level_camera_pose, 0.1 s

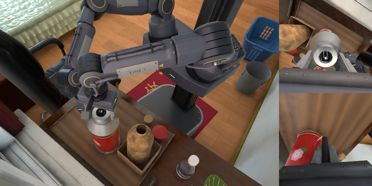R -135 778 421, 41 90 -15, 35 0 94, 17. L -103 612 333, 0 100 0, -97 0 25, 73. Base. Camera 889, 4 82 57, 100 -5 0
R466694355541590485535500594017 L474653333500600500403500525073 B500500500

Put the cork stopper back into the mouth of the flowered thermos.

R466694355541590485535500594000 L474650333500600500403500525073
